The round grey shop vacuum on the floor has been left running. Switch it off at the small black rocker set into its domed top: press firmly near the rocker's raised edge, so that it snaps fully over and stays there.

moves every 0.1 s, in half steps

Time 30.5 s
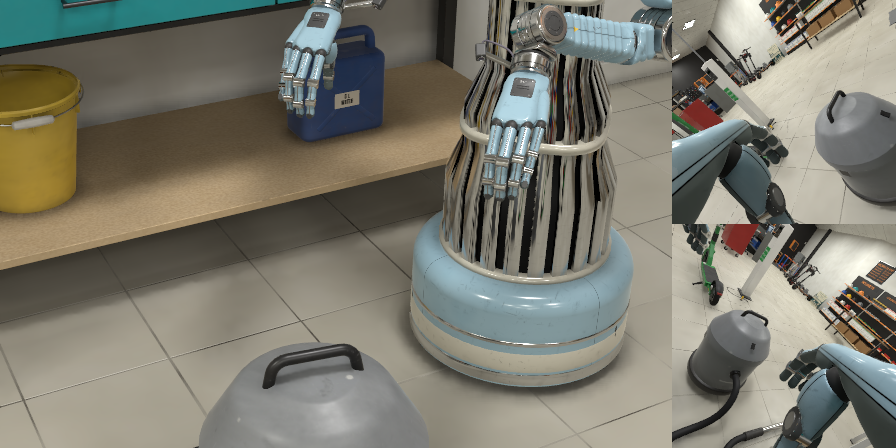C529 R491701720500600500469500405108t516523626i525655627m507655627r489656622l472656603e512623823 L564700641500600500531500595108t516477626i525345627m506345627r489344622l472344603e642669713

hold
Rt507504501i500504499m500501500
Rt536527500i501518492m500513499r500505499
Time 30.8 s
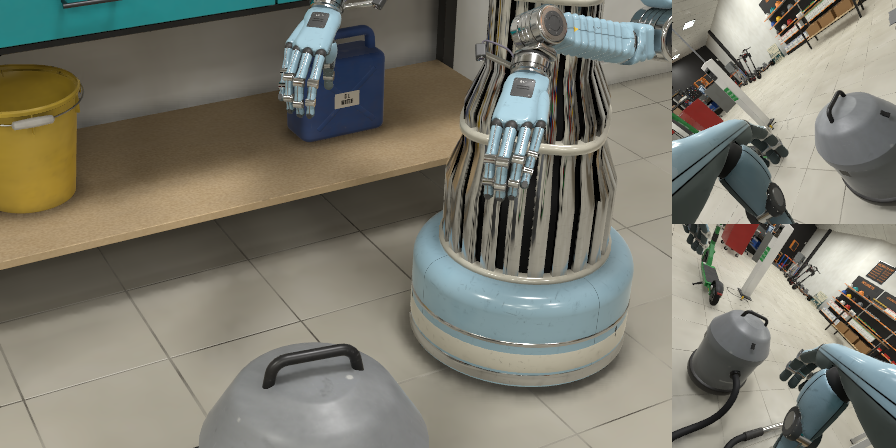C529 R491701720500600500469500405108t518524627i525656627m507655627r489656622l472656603e512624823 L564700641500600500531500595108t516477626i525345627m506345627r489344622l472344603e642669713

Rt559558483i502532480m499537490r498520493l496505495
Rt553582457i503538469m498544482r495533484l491510489
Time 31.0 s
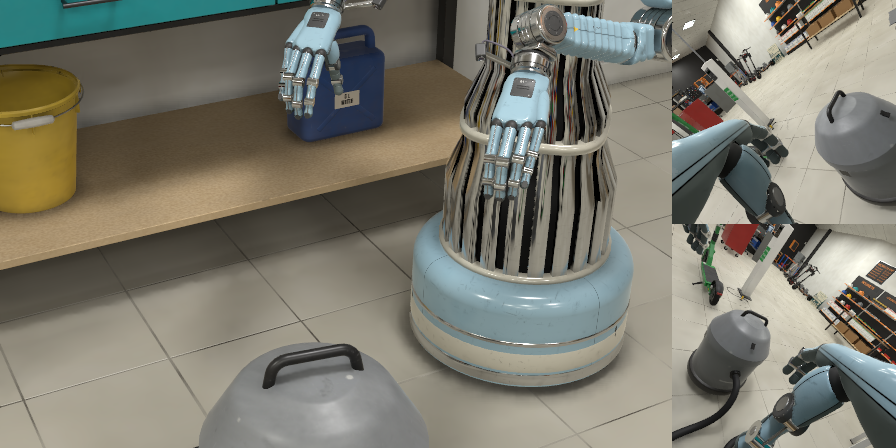C529 R491701720500600500469500405108t541538628i526668622m507665627r488660622l472656603e512624823 L564700641500600500531500595108t516477626i525345627m506345627r489344622l472344603e642669713

Rt512585439i503529469m498543468r493536476l486517478
Rt485559452r494527475l487516477
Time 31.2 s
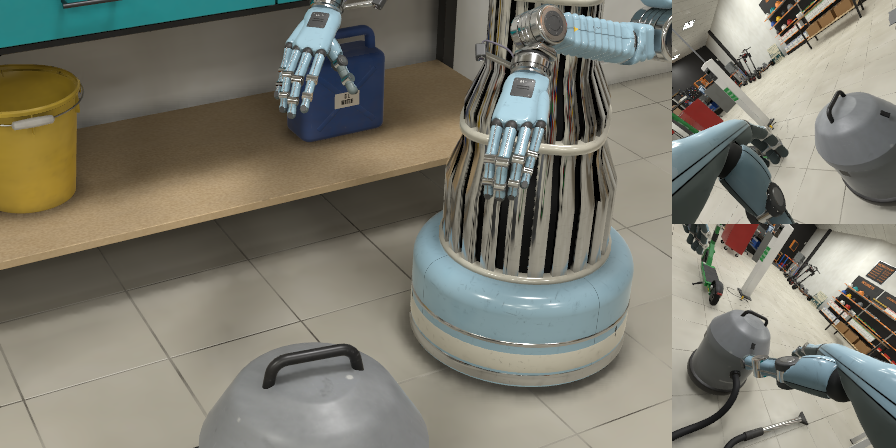C529 R491701720500600500469500405077t585608586i528699596m505705608r484691606l464664595e512624823 L564700641500600500531500595108t516477626i525345627m506345627r489344622l472344603e642669713

Rt477530476m500509490r497511487l493508489
Rt488509495i501500501m500499502r499505493l497503495
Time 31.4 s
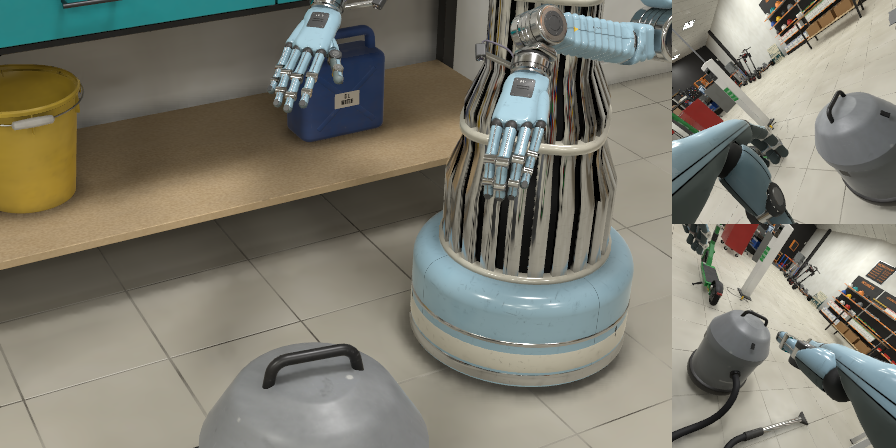C529 R491701720500600500469500405058t567635563i529704588m505715595r481702593l457672584e512624823 L564700641500600500531500595108t516477626i525345627m506345627r489344622l472344603e642669713

Rt492500507i502490514m500470529r501488514l499499500
Rt489492515i503482523m500396537r504427540l503469525
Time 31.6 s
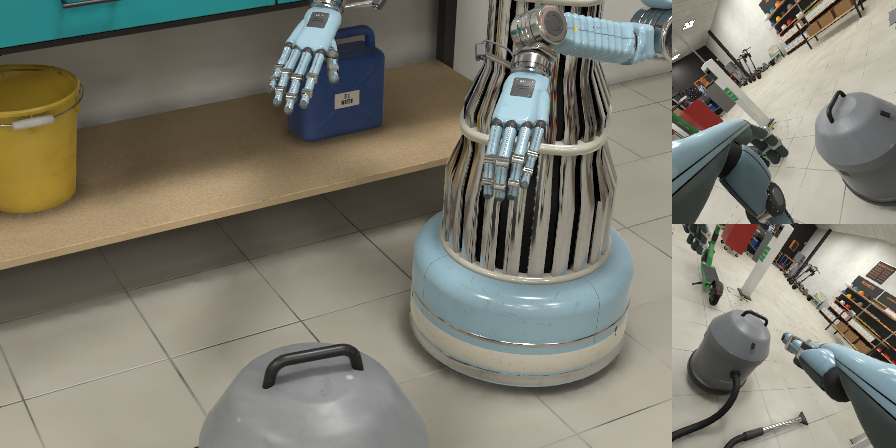C529 R491701720500600500469500405050t562637565i530701593m505706607r481701595l457671585e512624823 L564700641500600500531500595108t516477626i525345627m506345627r489344622l472344603e642669713

Rt482487518i502471531m501359488r509370512l515414524
Rt477484515i501475523m501391444r508379453l521393480
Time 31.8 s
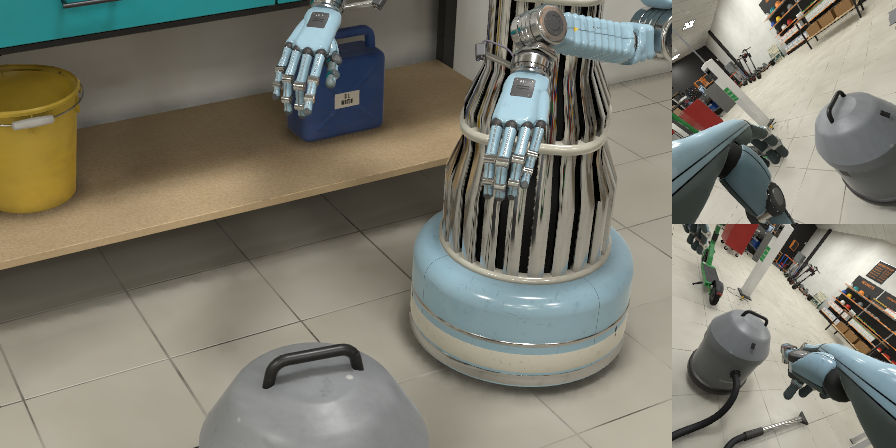C529 R491701720500600500469500405000t552630577i532685612m505606631r485622631l465631613e512623823 L564700641500600500531500595108t516477626i525345627m506345627r489344622l472344603e642669713

Rt483490508i500484513m501456444r506436433l514426446
Ri500492506r501486459l508475456
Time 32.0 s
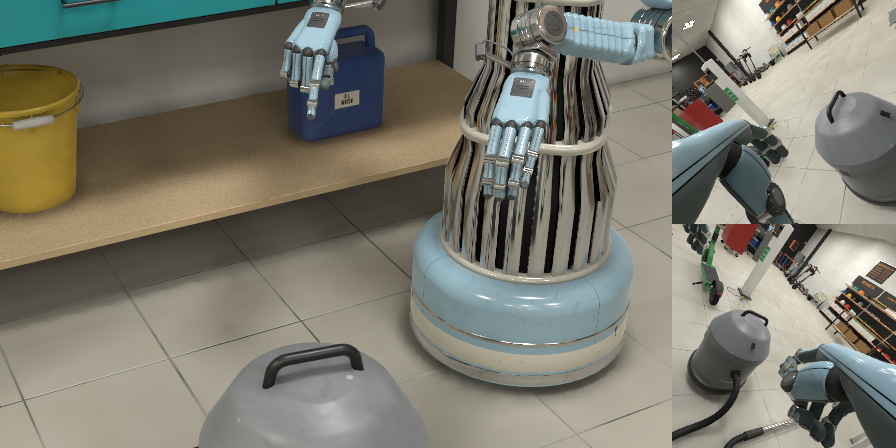C529 R491701720500600500469500405000t537621585i532670624m506563580r491559576l476559578e512623823 L564700641500600500531500595108t516477626i525345627m506345627r489344622l472344603e642669713

Rt497498502m500498491l503498484
Rt499499501m500500493r500500497l502500497
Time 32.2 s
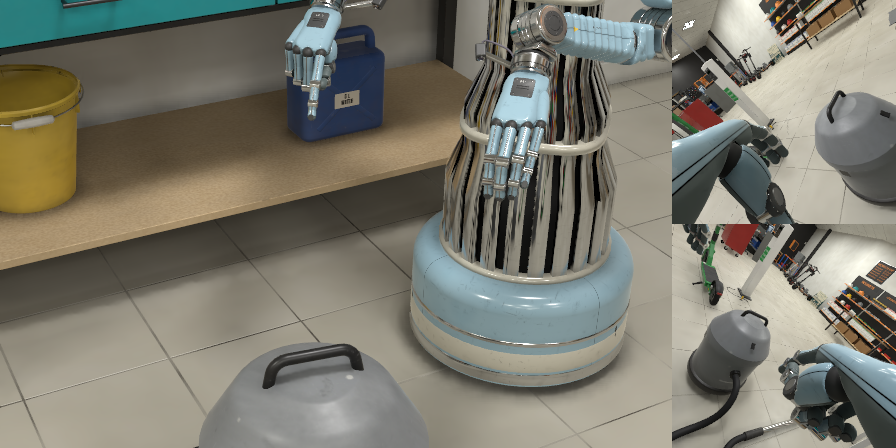C529 R491701720500600500469500405000t535620586i532668627m506562574r491558565l478557562e512623823 L564700641500600500531500595108t516477626i525345627m506345627r489344622l472344603e642669713

R500496488t500499501r500500498l501500497
R496492470t500499499
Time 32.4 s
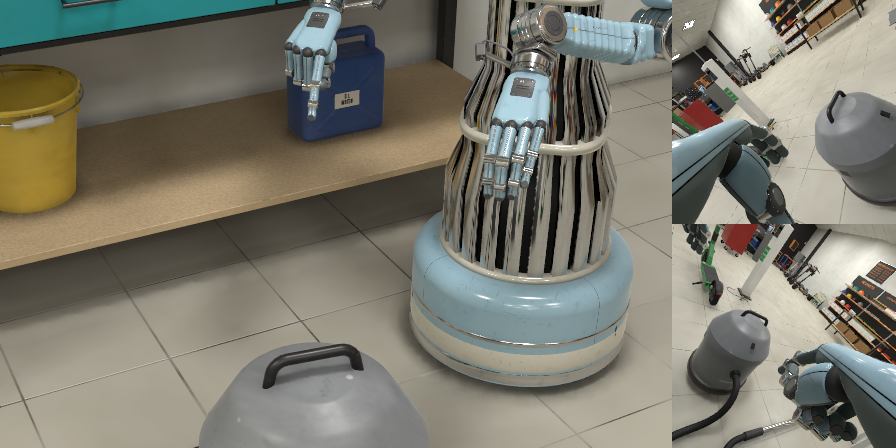C529 R491701719500600500469500405000t534619586i532667627m506562570r491558564l479557561e511624823 L564700641500600500531500595108t516477626i525345627m506345627r489344622l472344603e642669713

R494490450497498501500l500500497
R491490435497496501500
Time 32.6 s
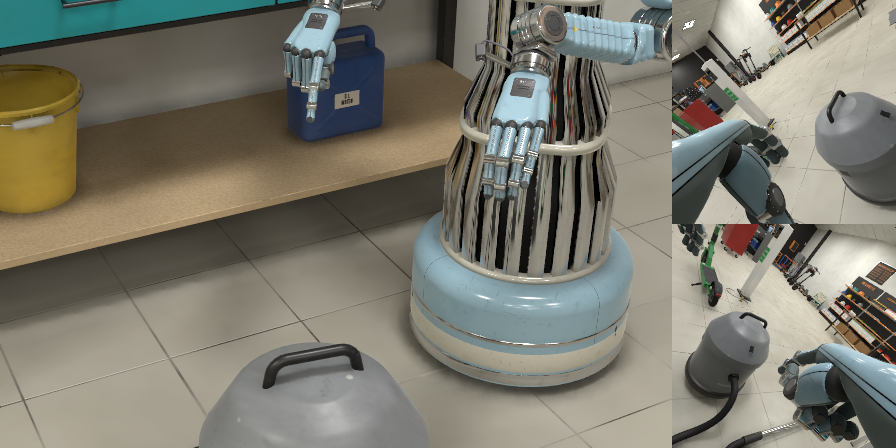C529 R490700714500600499470499405000t534619585i532667627m506562569r491558563l479557559e509626820 L564700641500600500531500595108t516477626i525345627m506345627r489344622l472344603e642669713

R489490420497496501500l501500498
R486494409495494501500l501500498
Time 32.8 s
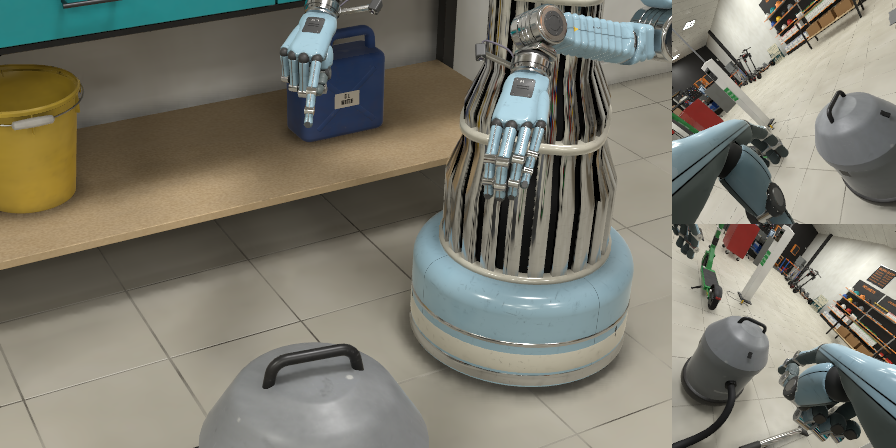C529 R489699708500600499471499404000t534619585i532667627m506562569r491558563l479557558e505630813 L564700641500600500531500595108t516477626i525345627m506345627r489344622l472344603e642669713

R486500404495494501500
R486502404495494501500
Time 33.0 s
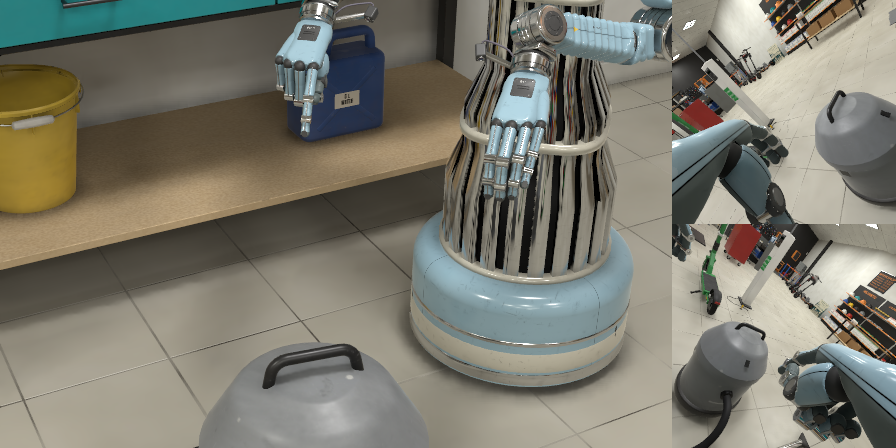C529 R487699697499600497473497404000t534619585i532667627m506562569r491558563l479557557e500635805 L564700641500600500531500595108t516477626i525345627m506345627r489344622l472344603e642669713

R486506404495494501500
R486512404495492501500
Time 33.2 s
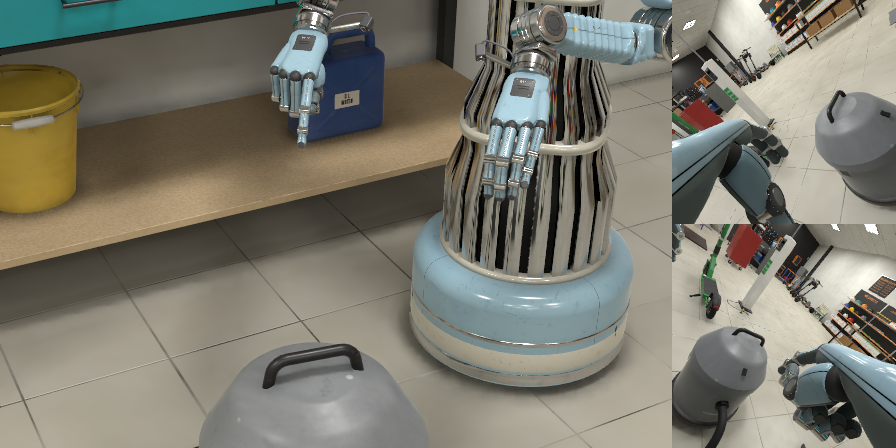C529 R485700684499600495476495403000t534619585i532667627m506562569r491558563l479557557e496638796 L564700641500600500531500595108t516477626i525345627m506345627r489344622l472344603e642669713

R486518404493492500500
R485520406493494500500
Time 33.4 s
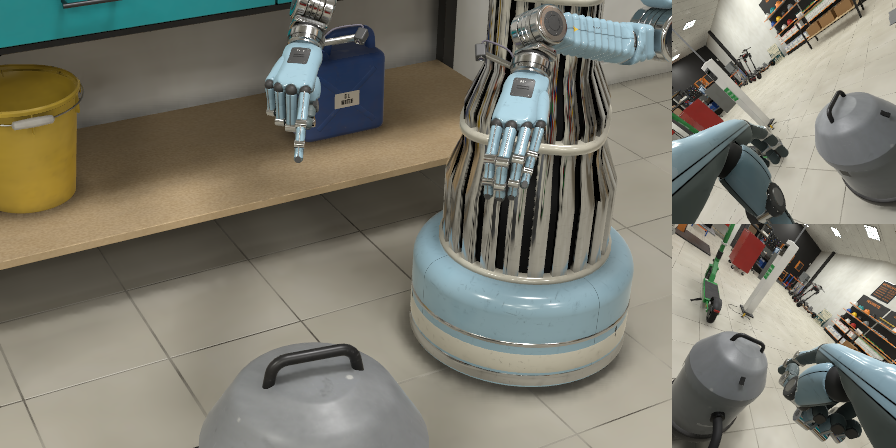C529 R483702673499600493479493402000t534619585i532667627m506562569r491558563l479557557e493641787 L564700641500600500531500595108t516477626i525345627m506345627r489344622l472344603e642669713

R487524407492494502500
R488526408494494503500
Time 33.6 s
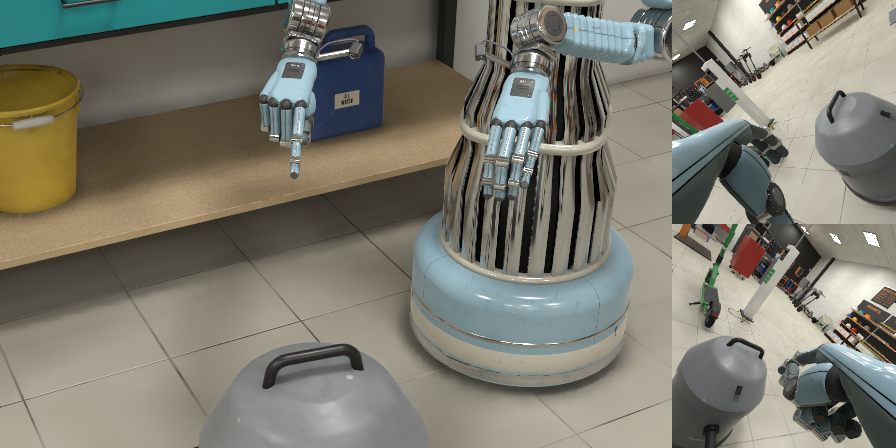C529 R482703666499600491481491402000t534619585i532667627m506562569r491558563l479557557e492643777 L564700641500600500531500595108t516477626i525345627m506345627r489344622l472344603e642669713

R487530410495494501500
R487530410495494501500
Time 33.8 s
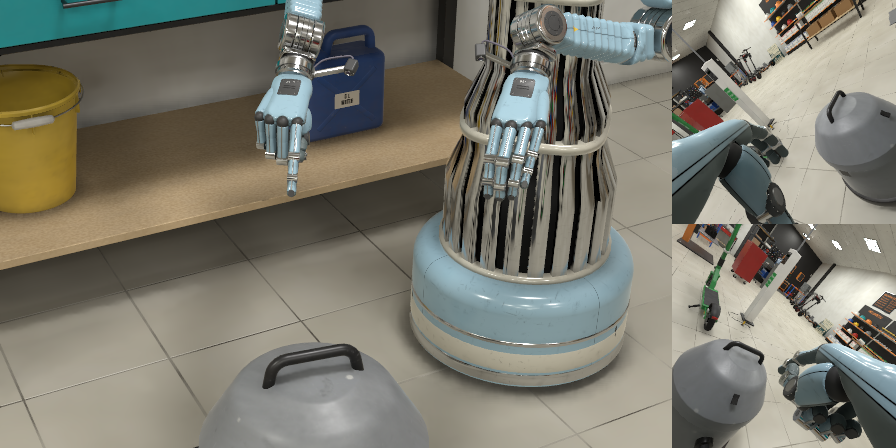C529 R480707653498599489484489402000t534619585i532667627m506562569r491558563l479557557e491645767 L564700641500600500531500595108t516477626i525345627m506345627r489344622l472344603e642669713

R489530415495496501500
R492528426
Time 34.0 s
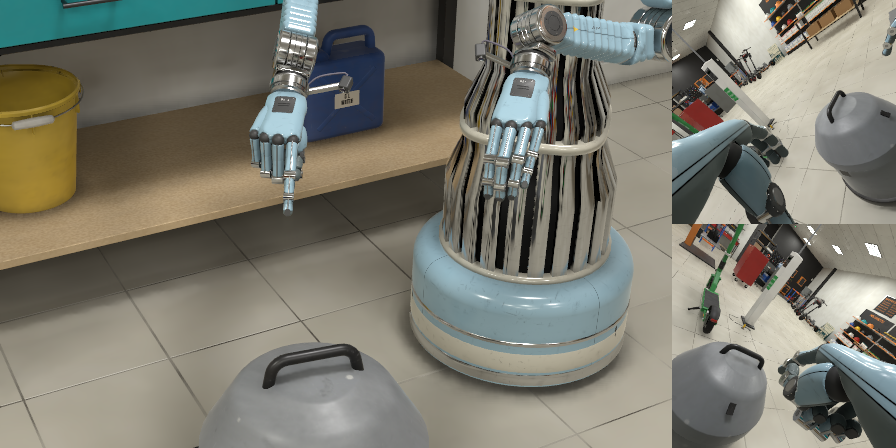C529 R478711643498599487486487402000t534619585i532667627m506562569r491558563l479557557e490645756 L564700641500600500531500595108t516477626i525345627m506345627r489344622l472344603e642669713

R494524441
R496518454
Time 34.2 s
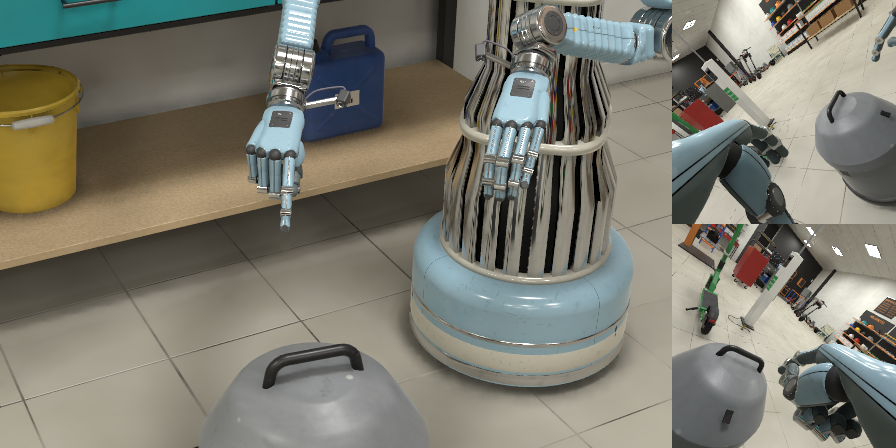C529 R478713636498599487486486402000t534619585i532667627m506562569r491558563l479557557e491645748 L564700641500600500531500595108t516477626i525345627m506345627r489344622l472344603e642669713

R498512471
hold
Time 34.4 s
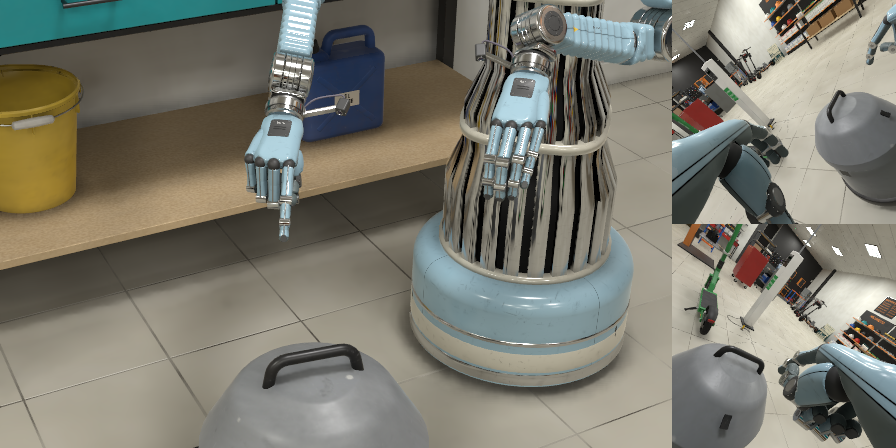C529 R477714633498599486486486402000t534619585i532667627m506562569r491558563l479557557e492644743 L564700641500600500531500595108t516477626i525345627m506345627r489344622l472344603e642669713

hold
hold
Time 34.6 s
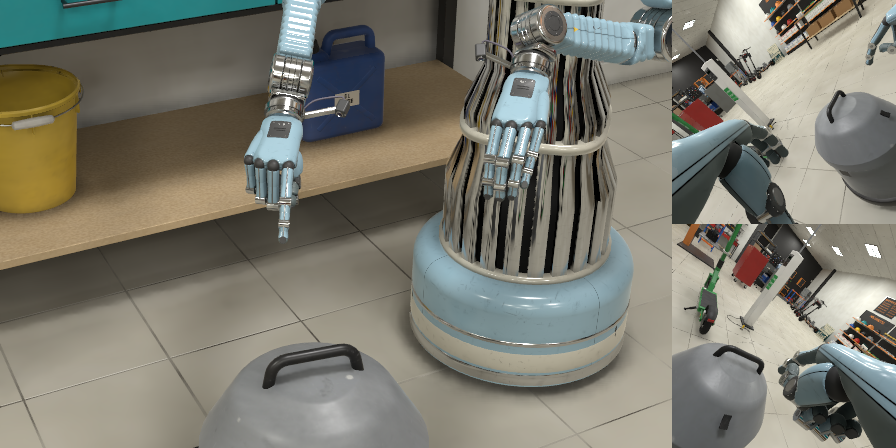C529 R477715633498599486486486402000t534619585i532667627m506562569r491558563l479557557e492644743 L564700641500600500531500595108t516477626i525345627m506345627r489344622l472344603e642669713

R500500500500498500500
R500502500
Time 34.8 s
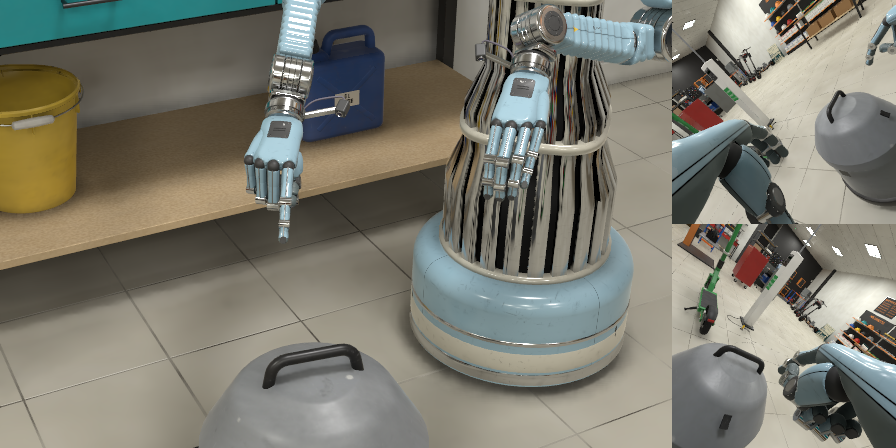C529 R477715633498599486486486402000t534619585i532667627m506562569r491558563l479557557e491644743 L564700641500600500531500595108t516477626i525345627m506345627r489344622l472344603e642669713

R499510502e497508501 L500508500e511504481
R501524503e501526503 L502522501e516516472
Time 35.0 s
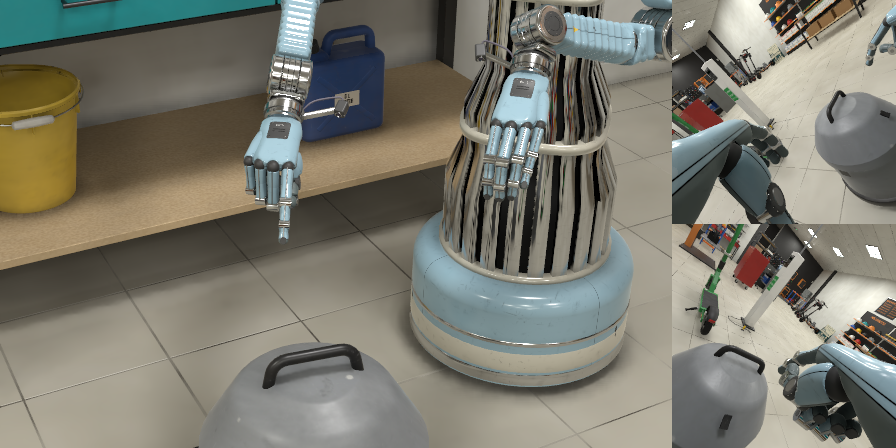C529 R477716633498599486486486402000t534619585i532667627m506562569r491558563l479557557e491644743 L564701641500600500531500595108t516477626i525345627m506345627r489344622l472344603e643669711

R501538503e498540503 L502538501e510532483
R501546503e499548502 L501546503502500501500e503542495
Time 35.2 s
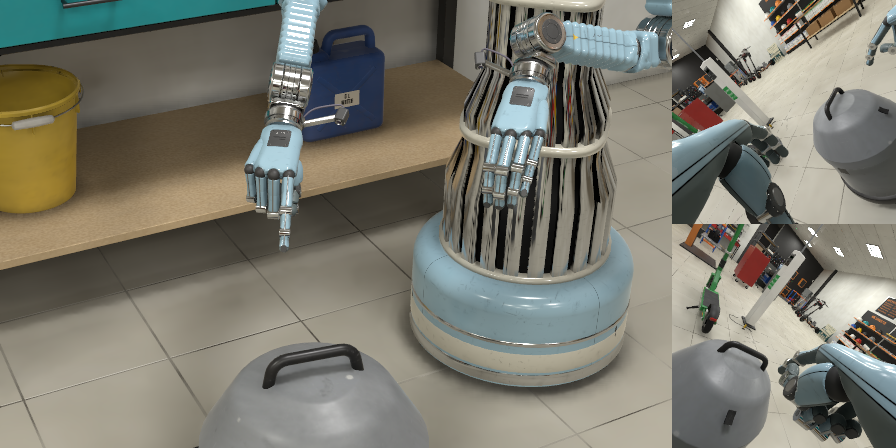C529 R477719633498599487486486402000t534619585i532667627m506562569r491558563l479557557e491648743 L564704641500600500531500595108t516477626i525345627m506345627r489344622l472344603e644672710

R502554501e501550498 L501554503e500546500
R501550498500500500500e498548499 L500548500e500544500
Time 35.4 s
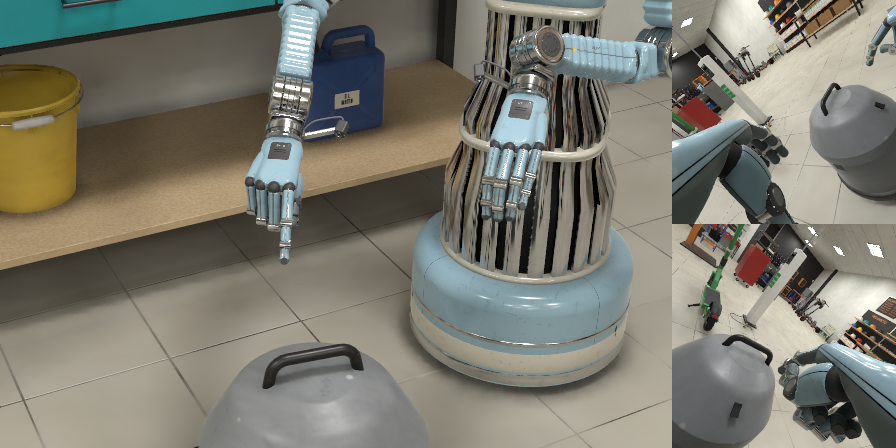C529 R477726633498599487486486402000t534619585i532667627m506562569r491558563l479557557e491654743 L564711641500600501531499595108t516477626i525345627m506345627r489344622l472344603e644677710

R500542500e496548502 L500542500e499544497
R499542502e498548503 L500542500e499544497
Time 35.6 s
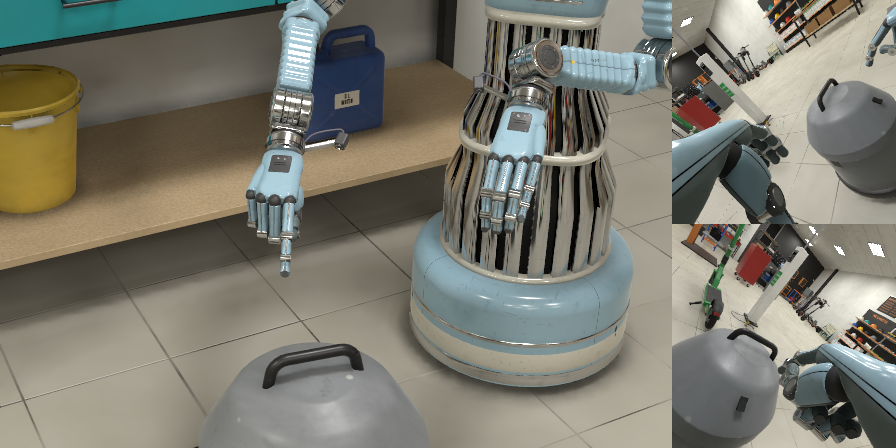C529 R477730633498599487486487402000t534619585i532667627m506562569r491558563l479557557e491659743 L564715641500600501531499595108t516477626i525345627m506345627r489344622l472344603e644682709

R499540502e498548503 L502540501501500498500e499544497
R500538500e497548505 L500538500e499544497
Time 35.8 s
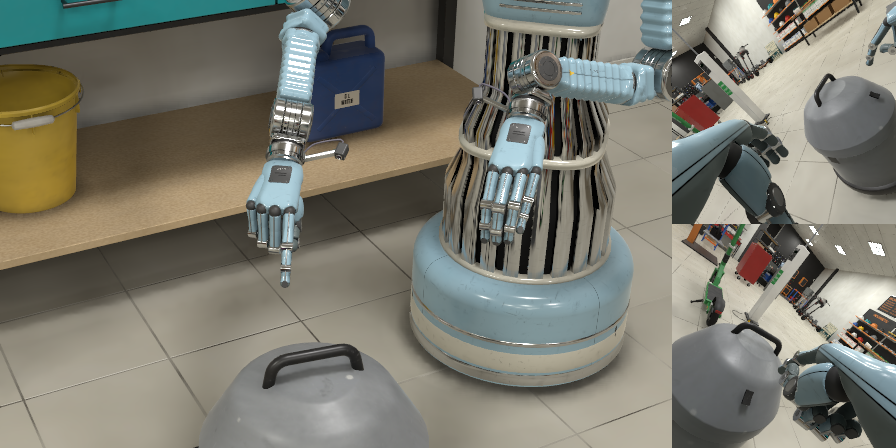C529 R477735633498599487486487402000t534619585i532667627m506562569r491558563l479557557e491664743 L564720642500600501531499595108t516477626i525345627m506345627r489344622l472344603e644687709

R500536500e497546505 L500538500e499544497
R500538500e498546503 L500538500e500544500
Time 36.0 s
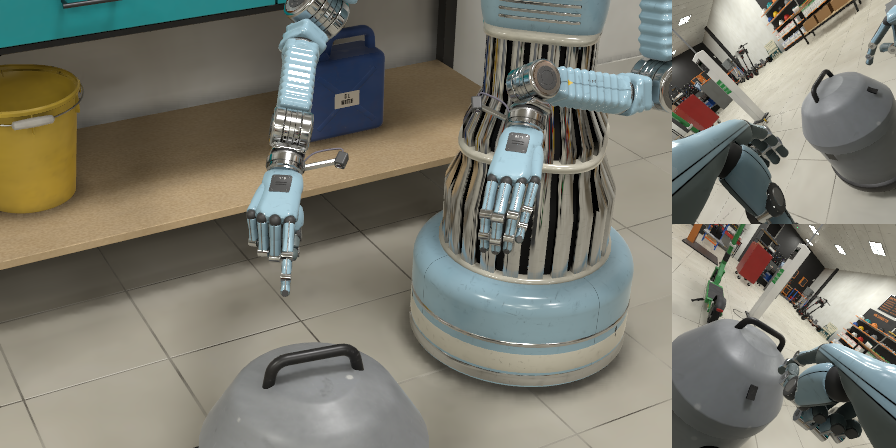C529 R477740633498599487486487402000t534619585i532667627m506562569r491558563l479557557e490670744 L564725641501600501531499595108t516477626i525345627m506345627r489344622l472344603e644692709

R500538500e496546502 L500538500e500544500
R500538500e496546502 L500538500e501544498
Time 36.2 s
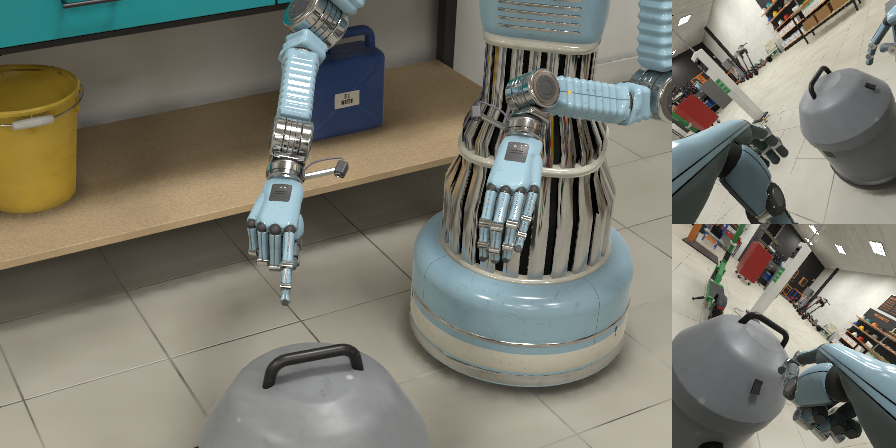C529 R477744633498599487486487402000t534619585i532667627m506562569r491558563l479557557e490675744 L564729641501600501531499595108t516477626i525345627m506345627r489344622l472344603e644697709

R501538498e498546503 L500540500e501544498
R501536498e498546503 L500536500497500501500e501544498
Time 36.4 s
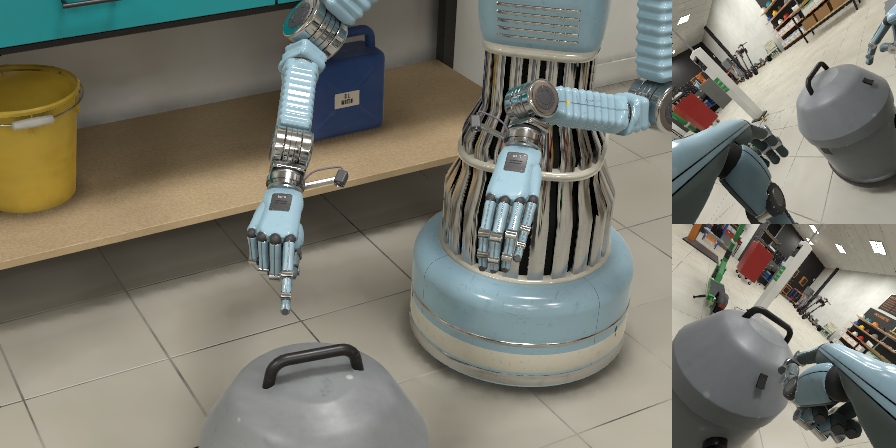C529 R477748633498599487486487402000t534619585i532667627m506562569r491558563l479557557e490680745 L564732641501600501531499595108t516477626i525345627m506345627r489344622l472344603e644701709

R500528500e496546507 L500528500e500544496
R498514499e495536509 L500516500e499536495
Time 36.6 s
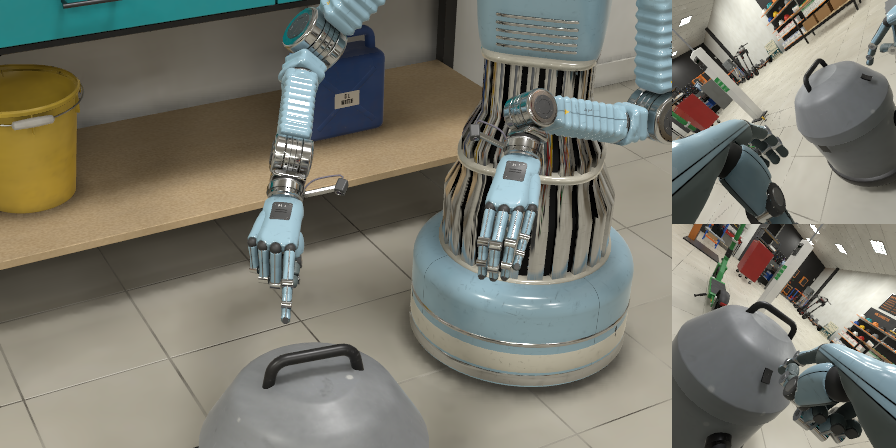C529 R477752633498599487486487402000t534619585i532667627m506562569r491558563l479557557e489685745 L564737641500600500531500595108t516477626i525345627m506345627r489344622l472344603e644706708

R499502497e497516505 L499504497
R501496498e500502500
